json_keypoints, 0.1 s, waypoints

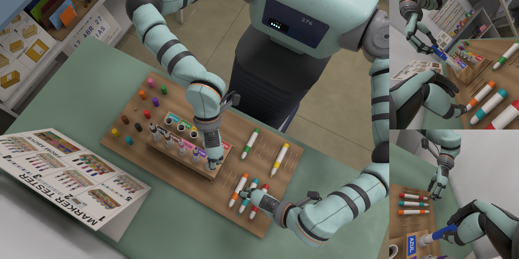R 574 9 204, 5 0 -100, 74 67 4, 13, tips 13 24 105, 18 49 105, 3 51 106. L 597 158 112, 1 -17 -98, -5 98 -17, 27, tips 12 -19 105, 17 -59 105, 3 -59 105. Base. Camera 747 77 922, -28 -20 -94, -54 84 -2
{"right": {"points": [567.5, 9.2, 323.7, 561.5, -2.1, 203.3, 585.9, 20.0, 204.5], "thumb": [13.2, 24.5, 104.9], "index": [18.0, 49.2, 105.3], "middle": [3.5, 50.9, 105.6]}, "left": {"points": [595.9, 178.5, 230.6, 595.6, 180.6, 108.4, 598.0, 134.7, 116.5], "thumb": [12.3, -19.4, 104.8], "index": [17.3, -58.7, 105.4], "middle": [3.4, -58.7, 105.5]}, "base": [0.0, 0.0, 0.000]}

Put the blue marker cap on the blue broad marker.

{"right": {"points": [569.0, 8.8, 323.2, 559.8, -4.1, 202.9, 587.2, 20.6, 203.8], "thumb": [12.9, 22.1, 105.1], "index": [18.1, 51.6, 105.6], "middle": [3.4, 52.9, 105.6]}, "left": {"points": [595.5, 178.1, 230.7, 595.6, 180.2, 108.5, 598.1, 134.4, 116.5], "thumb": [12.4, -19.3, 104.8], "index": [17.3, -57.8, 105.4], "middle": [3.4, -57.8, 105.4]}}
